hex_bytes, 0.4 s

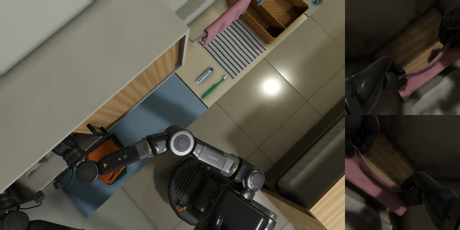R -415 732 67, -52 50 69, -42 -86 30, 0, tips 17 43 122, 21 58 125, 4 56 125, -13 50 122, -27 52 109. L -547 733 -48, -37 72 59, 38 69 -61, 0, tips 16 -42 124, 21 -56 126, 4 -55 125, -13 -49 122, -27 -51 109. Base. Camera 1179, 0 99 12, 100 0 0

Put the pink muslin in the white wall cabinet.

8067CB8B7800800800FFA8008008008008008008008008008008008008008008007F28128C283E8067FAFFF800800800800800800800800800800800800800800800800800800
